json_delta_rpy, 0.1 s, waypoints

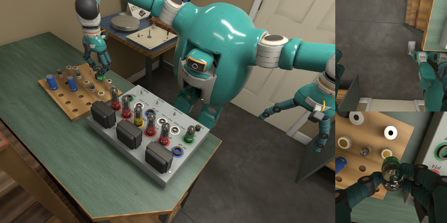R 442 -287 167, 1 2 -100, -29 96 2, 19, tips 0 -19 145, 12 18 146, -12 16 147. L 342 401 273, 0 0 -100, 0 -100 0, 126, tips 0 75 145, 12 -74 147, -12 -74 147. Base. Camera 824 298 650, -59 -35 -73, -61 79 11

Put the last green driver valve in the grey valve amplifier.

{"right": {"position": {"x": -23.0, "y": 75.0, "z": -1.8}, "rotation": {"roll": 0.9, "pitch": 0.3, "yaw": -11.3}, "grip": 0.04, "thumb": {"thumb_x": 0.0, "thumb_y": 17.9, "thumb_z": -7.9}, "index": {"index_x": 0.0, "index_y": -14.0, "index_z": -5.0}, "middle": {"middle_x": 0.0, "middle_y": -15.0, "middle_z": -6.0}}, "left": {"position": {"x": 0.7, "y": -0.5, "z": -0.5}}, "base": {"forward": 0.1, "left": 0.1, "turn_left": 0.0}}
